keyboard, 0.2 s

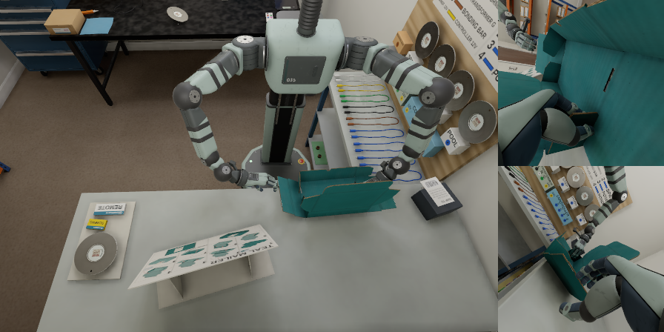R 75 926 440, 46 87 -16, 89 -45 8, 44, tips 13 11 104, 18 67 105, 3 68 105, -10 68 102. L 476 1000 420, 4 91 -41, 100 -1 7, 0, tips 11 -30 104, 17 -40 105, 4 -41 105, -10 -41 103. Base. Camera 1874, 0 86 50, 100 0 0

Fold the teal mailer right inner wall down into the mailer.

R> d14 f17 l2 x1
